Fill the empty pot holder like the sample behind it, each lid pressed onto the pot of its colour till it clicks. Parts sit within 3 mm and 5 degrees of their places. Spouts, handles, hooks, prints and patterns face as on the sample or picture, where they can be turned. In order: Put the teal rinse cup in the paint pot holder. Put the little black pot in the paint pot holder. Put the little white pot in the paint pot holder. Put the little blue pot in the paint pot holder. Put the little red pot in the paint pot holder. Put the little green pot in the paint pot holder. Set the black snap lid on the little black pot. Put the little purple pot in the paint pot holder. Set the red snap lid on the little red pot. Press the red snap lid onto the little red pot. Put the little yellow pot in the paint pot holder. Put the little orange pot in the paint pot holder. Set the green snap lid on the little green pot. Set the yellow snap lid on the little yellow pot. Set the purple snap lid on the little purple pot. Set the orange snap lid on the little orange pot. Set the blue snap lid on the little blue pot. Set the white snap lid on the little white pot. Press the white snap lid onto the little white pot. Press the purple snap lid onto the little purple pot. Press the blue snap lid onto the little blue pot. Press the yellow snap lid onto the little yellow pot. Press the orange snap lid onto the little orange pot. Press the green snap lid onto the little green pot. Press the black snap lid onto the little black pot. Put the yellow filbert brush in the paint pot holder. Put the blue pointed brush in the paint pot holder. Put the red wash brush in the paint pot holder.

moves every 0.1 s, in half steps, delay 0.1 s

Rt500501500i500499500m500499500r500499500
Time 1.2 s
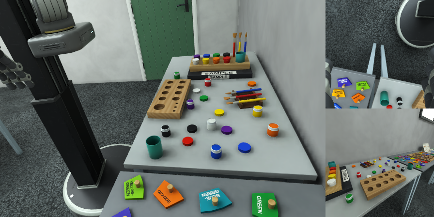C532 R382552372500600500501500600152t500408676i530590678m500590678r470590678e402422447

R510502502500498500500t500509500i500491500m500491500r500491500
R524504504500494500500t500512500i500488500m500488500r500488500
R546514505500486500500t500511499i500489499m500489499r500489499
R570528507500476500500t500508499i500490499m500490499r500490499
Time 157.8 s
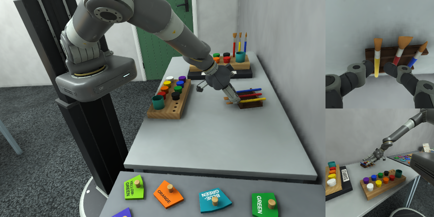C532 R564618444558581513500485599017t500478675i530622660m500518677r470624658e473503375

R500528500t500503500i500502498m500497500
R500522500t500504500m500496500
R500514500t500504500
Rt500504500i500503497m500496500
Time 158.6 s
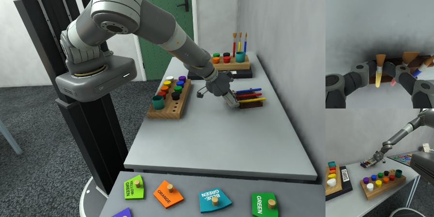C532 R564624444558581513500484599008t500483676i530621661m500514678r470625657e476509374

Rt500506497i500497502m500489495r500493506
R500498500i500494505r500493506
R500482500t500507498i500493505m500489496r500492506
R497466499501500502500i500495503r500492506
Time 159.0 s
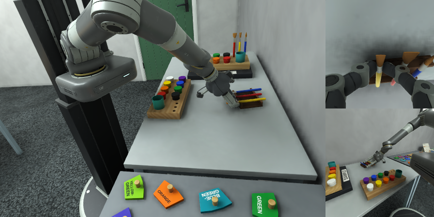C532 R564624444557581513500484599006t500484675i530614666m500513677r470619662e475507374

R486456493499502512500i500496503r500492506
R476454487499504521500i500493504r500492505e480426527
R471460485498504525500i500493504r500492505e475450514
R465470481500504529500i500496502r500492505e477470502
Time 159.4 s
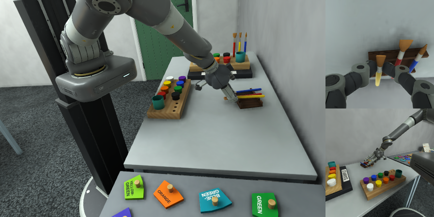C532 R560614442549586511504485599006t500484676i530607671m500513678r470608669e471495378

R460474481500502533500t500506497i500495502r500492504e483478501
R457474483500502538500i500495503r500494503e486482502
R455474484500504538500i500494503r500496502e490488502
R453476484501504539500i500495502r500495502
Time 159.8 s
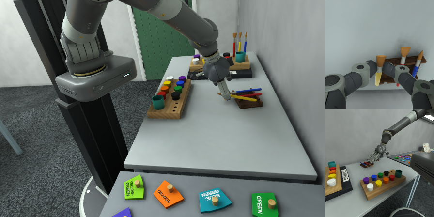C532 R551609438527596510509487599006t500484675i530600674m500513678r470600674e467490378

R451474485501504539500
R450474488503504539500i500497501
R450474492503504539500
R450474497503504539500
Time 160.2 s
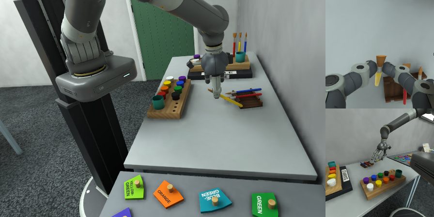C532 R539603435500599511516490598006t500484675i530595676m500513677r470595676e467489379

R449474500503504539500
R449474504503504539500
R450476506503504540500e523508511
R451476508503506540500e525512510
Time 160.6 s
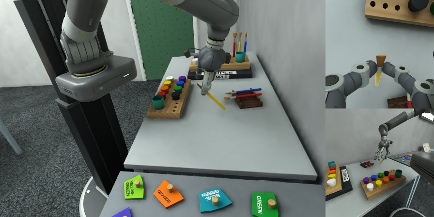C532 R528597435473595513521493597006t500484675i530595676m500513677r470595676e470489382

R450476512505504540500e525512510
R451478514504504538500e526514512
R453478518504504538500e527516511
R454478519505504540500
